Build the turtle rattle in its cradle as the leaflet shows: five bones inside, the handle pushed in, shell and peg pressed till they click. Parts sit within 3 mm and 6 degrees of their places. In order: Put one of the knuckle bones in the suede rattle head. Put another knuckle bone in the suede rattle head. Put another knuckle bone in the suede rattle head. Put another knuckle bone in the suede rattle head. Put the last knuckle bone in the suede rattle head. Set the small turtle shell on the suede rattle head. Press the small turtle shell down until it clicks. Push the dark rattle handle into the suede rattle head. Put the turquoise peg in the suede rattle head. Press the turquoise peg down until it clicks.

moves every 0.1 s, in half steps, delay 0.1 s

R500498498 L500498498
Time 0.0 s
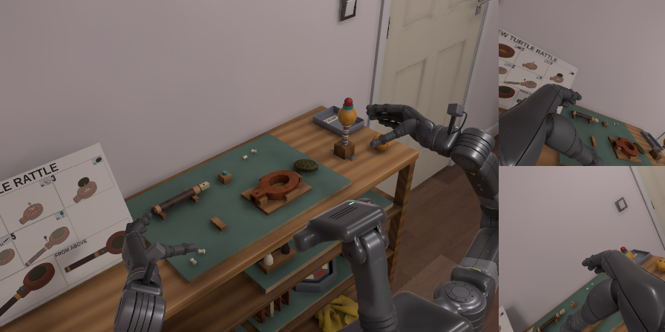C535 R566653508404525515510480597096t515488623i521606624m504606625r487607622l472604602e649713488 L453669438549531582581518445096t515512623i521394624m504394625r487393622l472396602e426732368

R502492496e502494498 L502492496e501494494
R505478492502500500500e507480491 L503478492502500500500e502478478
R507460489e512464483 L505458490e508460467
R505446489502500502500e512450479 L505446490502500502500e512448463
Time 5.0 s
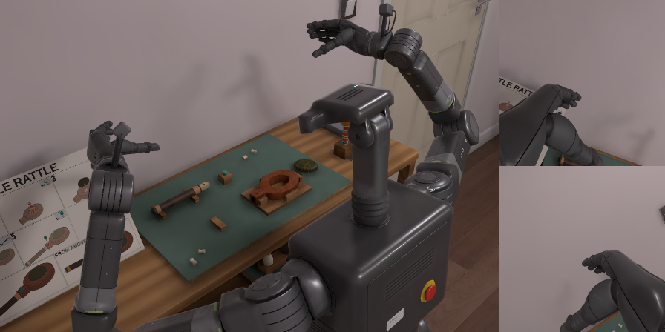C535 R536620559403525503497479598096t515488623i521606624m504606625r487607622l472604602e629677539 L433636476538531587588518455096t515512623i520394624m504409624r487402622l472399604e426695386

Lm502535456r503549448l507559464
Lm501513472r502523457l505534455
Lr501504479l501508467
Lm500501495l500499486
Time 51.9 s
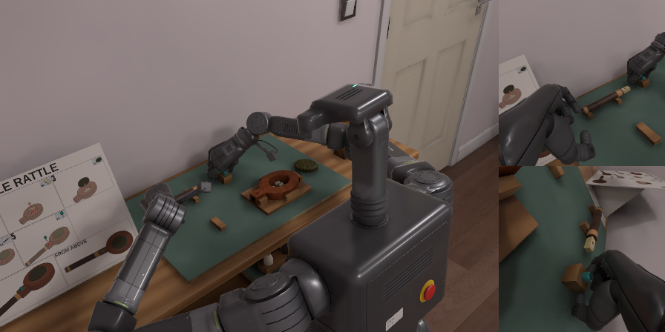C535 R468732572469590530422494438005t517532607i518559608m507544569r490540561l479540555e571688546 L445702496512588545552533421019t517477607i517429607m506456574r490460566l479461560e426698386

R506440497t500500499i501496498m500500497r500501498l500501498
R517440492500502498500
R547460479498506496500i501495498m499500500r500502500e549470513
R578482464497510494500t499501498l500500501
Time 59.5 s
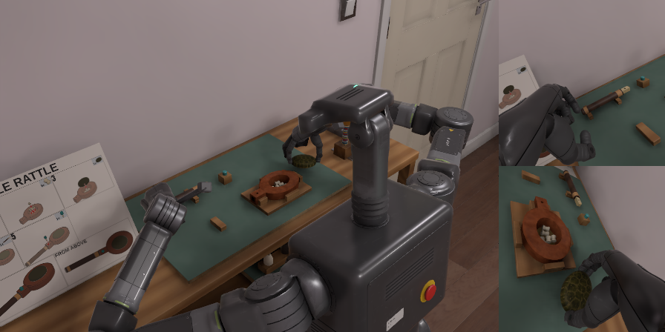C535 R533720575500600500400500503069t515505624i524589625m506589625r490540562l479540556e626676541 L446702496512588545552533421019t517477607i517429607m506456574r490460566l479461560e426698386

R468474458500462500500e466490514
R467484454500464500500r500501497l500501498
R465490452500464500500
R463496450498464500500
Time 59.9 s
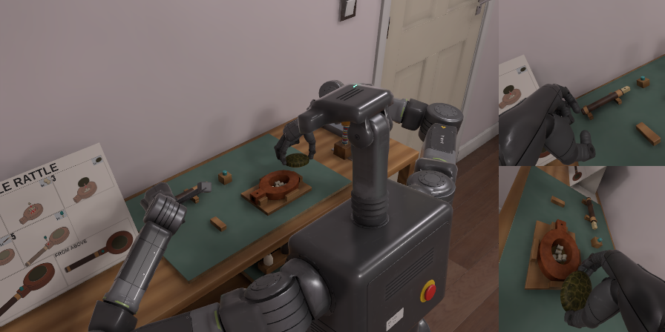C535 R527714567500600500403500477069t515505624i524589625m506589625r490540559l479540553e619675544 L445702496512588545552533421019t517477607i517429607m506456574r490460566l479461560e426698386

R463498452500464500500r500501498l500501498
R463498452500464500500
R465498452500464500500
R467504456500466500500r499501499
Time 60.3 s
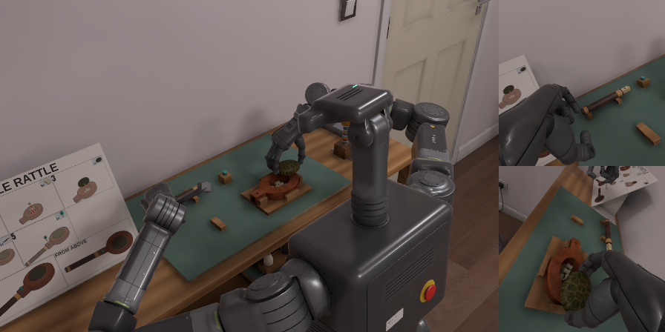C535 R520714559500600500410500456069t515505624i524589625m506589625r490541557l478541552e611676546 L445702496512588545552533421019t517477607i517429607m506456574r490460566l479461560e426698386

R474508463500472500500
R485506476500482502500e479500504
hold
hold
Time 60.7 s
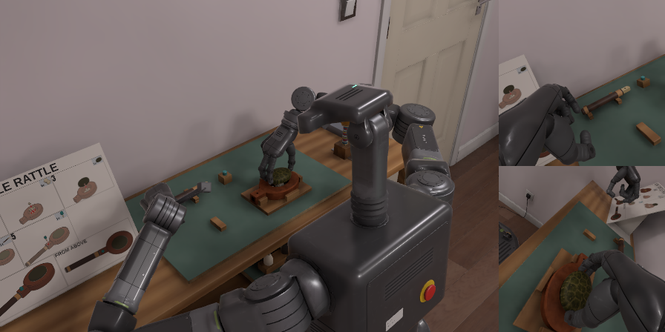C535 R514716550500600500423500436069t515505624i524589625m506589625r490542556l478542551e604677548 L445702496512588545552533421019t517477607i517429607m506456574r490460566l479461560e426698386

hold
hold
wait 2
R502500500
hold
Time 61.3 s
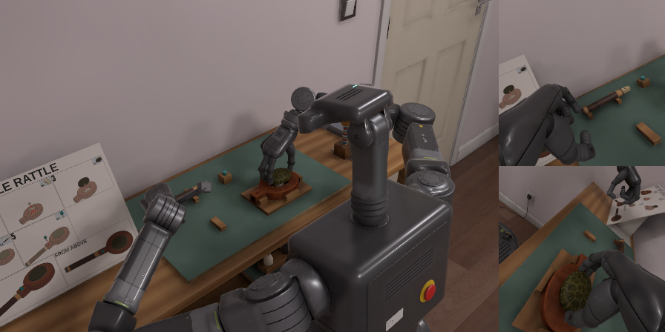C535 R514716550500600500423500436069t515505624i524589625m506589625r490542556l478542551e604676548 L445702496512588545552533421019t517477607i517429607m506456574r490460566l479461560e426698386

hold
hold
R500502498500500498500
R500508496500500496500
R500512496
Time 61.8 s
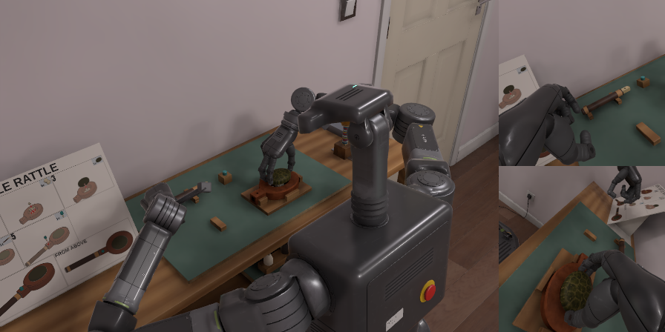C535 R514716550500600500423500436069t515505624i524589625m506589625r490542556l478542551e604677548 L445702496512588545552533421019t517477607i517429607m506456574r490460566l479461560e426698386

R500510498
hold
R502500498
hold
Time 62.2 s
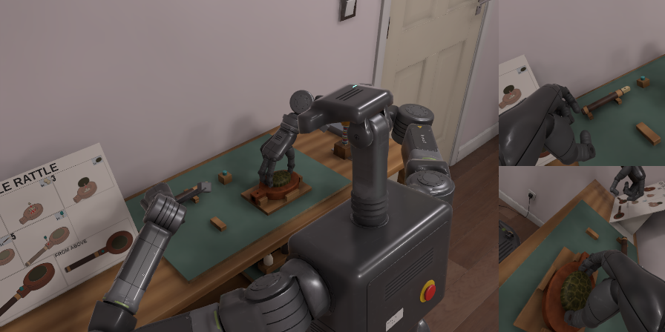C535 R514718550501600500423501436069t515505624i524589625m506589625r490542556l478542551e603677548 L445702496512588545552533421019t517477607i517429607m506456574r490460566l479461560e426698386

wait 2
Lt500500501i500499502m500500501
Lt500505508i500492510m499499511
Lt500517516i501479517m498486534
Lt501529516i503470514m499464547
Lt499529508i506475506m501443538
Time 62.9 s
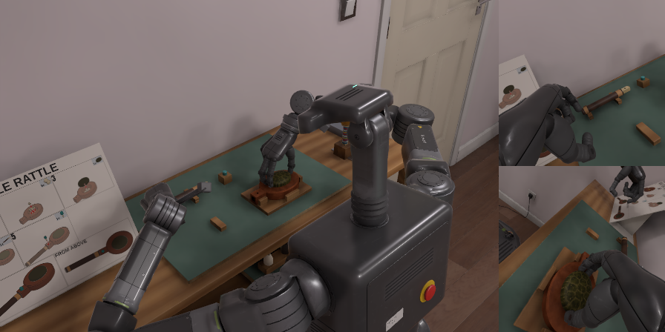C535 R514718550501600500423501436069t515505624i524589625m506589625r490542556l478542551e603677548 L445702496512588545552533421030t517482615i517420619m506455588r490460566l479461560e426698386

Lt498518501i506487500m502451518
Lt497509498i504496499m501469503
hold
hold
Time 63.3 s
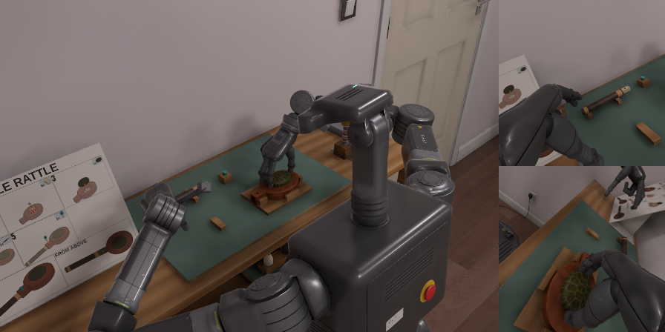C535 R514718550501600500423501436069t515505624i524589625m506589625r490542556l478542551e603677548 L445702496512588545552533421096t516511624i523395624m506398626r490460566l479461560e426698386

Rt501509500i499495500m500496500 L499506526492498501500t500491501i500505500m500506499
R500498498t499500500i500499500m500499500 L498514556483494504500t500488501i500509500m500512499
R500498500t500499500i500501500m500501500 L497522586475490505500t500488501i501509500m500511500
Rt500499500i500502500m500502500 L495526600469488507500t500489500m500512500
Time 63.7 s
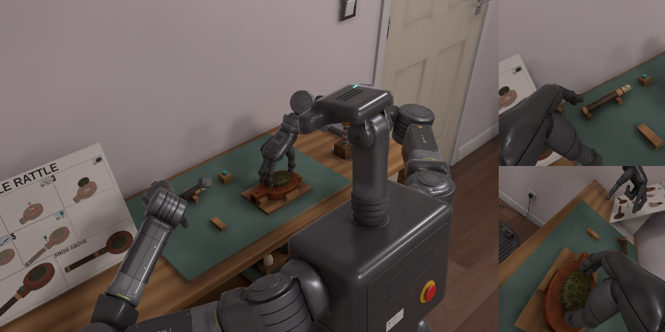C535 R514718550501600500423501436070t515504624i524589625m506589625r490542556l478542551e603677548 L445704501511591540553529420089t515505624i523402627m506400625r490460566l479461560e426699394

Rt500499500i500503500m500503500 L494528606467488506500t500487500i501507499m500513500
R502496498t500498500i500503500m500503500 L494528606467488506500t500487500i500510499m500512500
R502484496500502500500t500492500i500508500m500508500r500500503l500499503 L495530604469488507500t500488500i500510500m500512500
R504472496500504500500t500491500i500508500m500508500r500499503 L493530598471488507500t500496500i500512500m500505500
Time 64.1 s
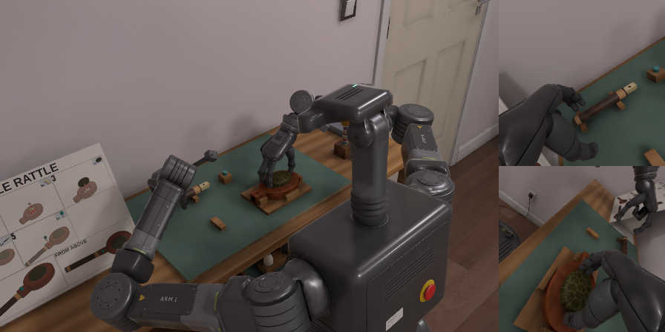C535 R514718550501600500423501436075t515502624i524592625m506592625r490542556l478542551e603677548 L443710522505598520558513420061t515490624i524413625m506415625r490460566l479461560e430696423

R512468497500516500500r500498507l501498506 L493532578475490507500t500497500i500505500m500505500
R522472500500528500500t500498500l500499503 L496532556481492506500t500498500i500505500m500504500
R530480503500536500500r500500504l500500503 L497522528490494503500t500497500
R534488504500538500500r500500502l500500502 Li500503500m500501500
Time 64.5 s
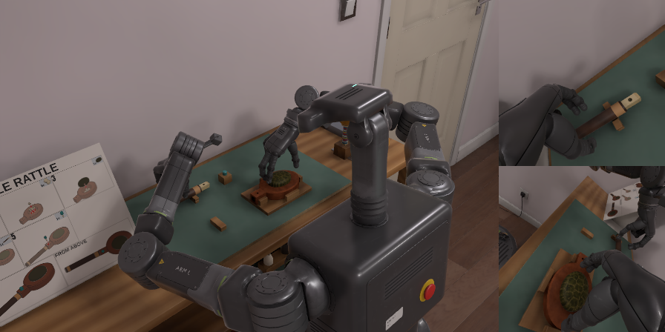C535 R515714550502600500419501442092t515493624i524600625m506600625r490540561l478540555e607675547 L442716537501600503563502422048t515485624i524423625m506422625r490460566l479461560e440691443

R534496502500538500500r500500502 Lt500493499i499505499m500503499r500500498l500500498
R534498502502538502500r500500502 Lt500499500i500501500m500501500r500500501l501500500
R534498504502536502500r500500502l501500501 Li500499500m501500500r500500501l500500501
R530498503500532500500e542492483 Ll500500501
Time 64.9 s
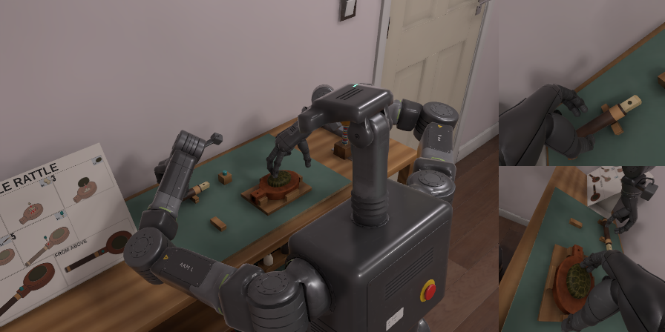C535 R523712552501600500405501468091t515494624i524600625m506600625r490540565l478540558e619675544 L442718539500600500564500424038t515479624i523427625m506426625r490460565l479461558e442691445

R518508502500520500500e525494489 Lm500499500
R506516499500508500500l500499501
R500524498
R500522498
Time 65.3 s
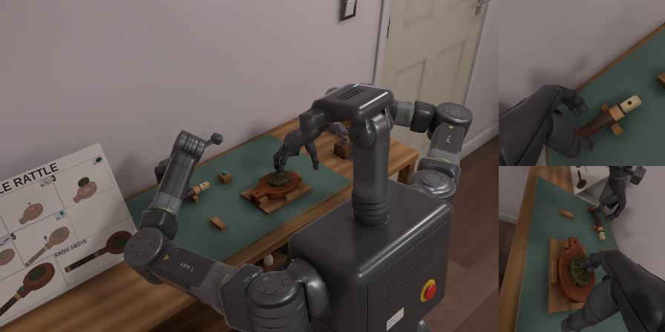C535 R527714553500600500401500483091t515494624i524600625m506600625r490540566l479540559e625674541 L442718539500600500564500424042t515481624i524425625m506425625r490460566l479461560e442691445

R502526496m500501501
R502530496m500502502
R502530498
R502530498
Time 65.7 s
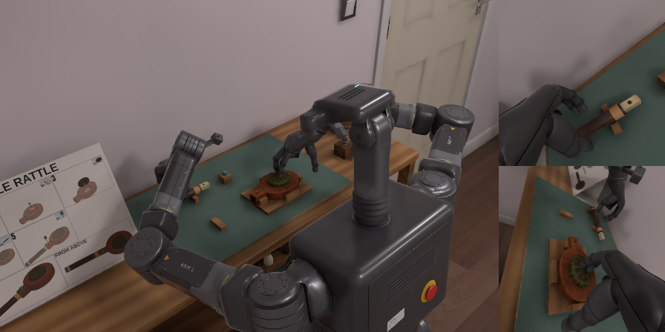C535 R527715553497600500401497484091t515494624i524600625m507599623r490540566l478539560e626675541 L442718539500600500564500424042t515481624i524425625m506425625r490460566l479461560e442691445

R500530496
Rm499503503
R500522496m499503504
R502514496i499501500
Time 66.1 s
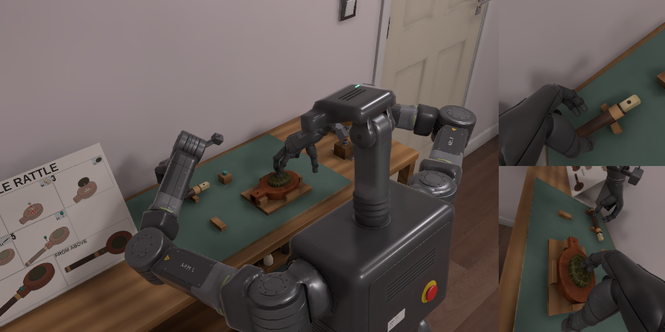C535 R527715553495600500401495484091t515494624i524600625m507599623r490540566l478539560e627675540 L442718539500600500564500423042t515481624i524425625m506425625r490460566l479461560e442691445

R500504496m499504504
R500500496
R498500496i500499500
Rm499503500
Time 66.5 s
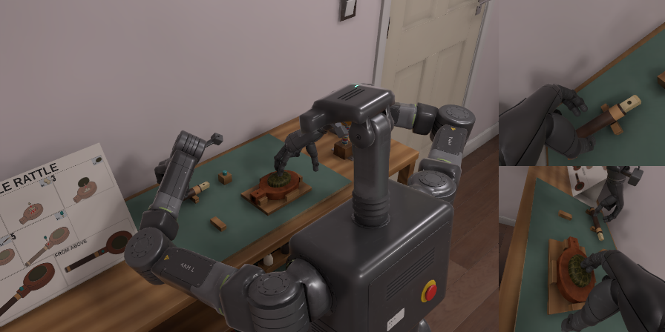C535 R527714553497600499401497484092t515494624i523601625m506601627r490540566l478539560e626675541 L442718539500600500564500424042t515481624i524425625m506425625r490460566l479461560e442691445

hold
Rm499502499
hold
Lt500499500
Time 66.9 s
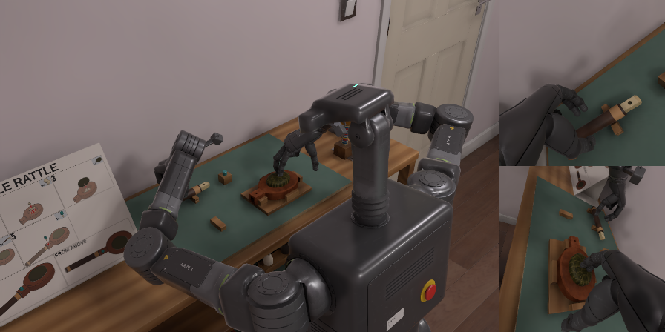C535 R527714553499600499401499483093t515494624i523600625m506603627r490540566l478539560e626675541 L442718539500600500564500424042t515481624i524425625m506425625r490460566l479461560e442691445

Rm500500499 L498506496500502500500t500495500i500505500m500504500
Rm500499499 L496520496e495504493
L496530496t500495500i500505500m500504500
Rm500498500 L498530496500500502500t500496500i500505500m500504500
Rm500497501 L500524496t500496500i500505500m500504500
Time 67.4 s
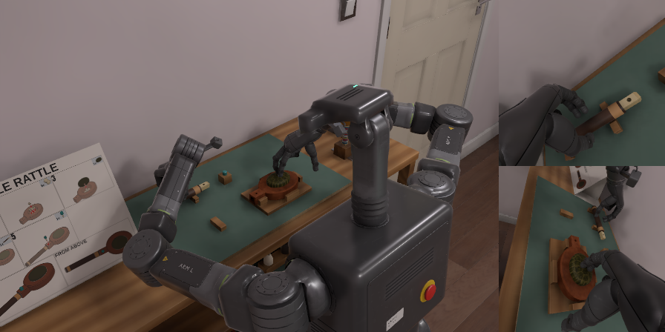C535 R527714552499600499401499483093t515494624i523600625m506603625r490540566l478539560e625675541 L441722539500600500564500423033t515477624i524429625m506428625r490460566l479461560e441692444

L500516498t500496500i500505500m500504500
L498506498t500496500i500505500m500504500
Rm501496501 Lt500496500i500505500m500504500
Lt500496500i500505500m500504500
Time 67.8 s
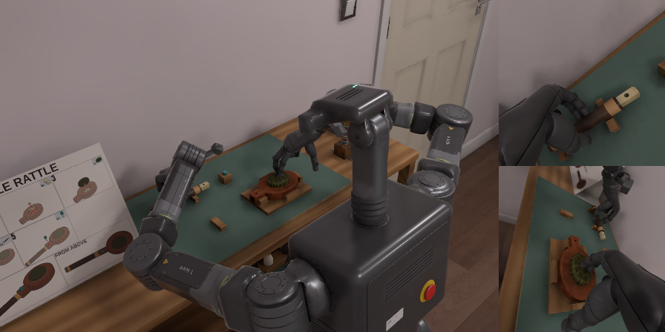C535 R527714552499600499401499483093t515494624i523600625m506603625r490540566l478539560e625675541 L441726539499600500564500423023t515472624i524435625m506433625r490460566l479461560e441694443

Rm501495501 Lt500501500i499500500m500504500
Li500499500m500504501
Lt500495499i499503499m500501500
Rm500495500 Lt501488497i499507498m500502498r500500498l500500498
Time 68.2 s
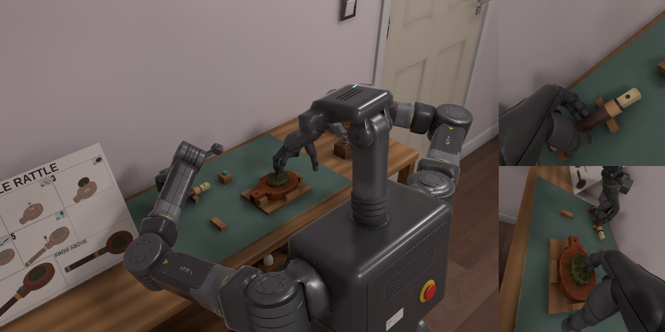C535 R527714553499600499401499484092t515494624i523600625m506602625r490540566l478539560e625675541 L441726539499600500564500423021t515473625i524437626m506437626r490460566l479461560e441694443

Lt501482495i499509498m500505497r500500497
L500492496t502482495i499509498m500506497l501500497
Rm500496501 L502482496t502484495i499509497m500507497r500500497
L518472484i499510497r500500497l501499497
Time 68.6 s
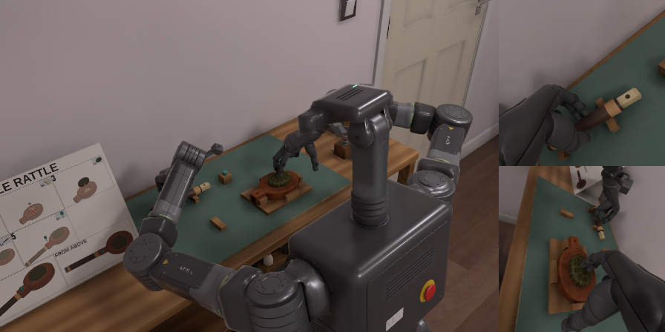C535 R527714552499600499401499483091t515494624i523600625m506600625r490540566l478539560e625675541 L441726539499600500564500423018t515470624i524438626m506437625r490460564l479461558e441694443

L542466468
L562474446r500500497l500500498
L576488432l500500498
Rm500497501 L581500424i498509497r500500497l500500498e489516475
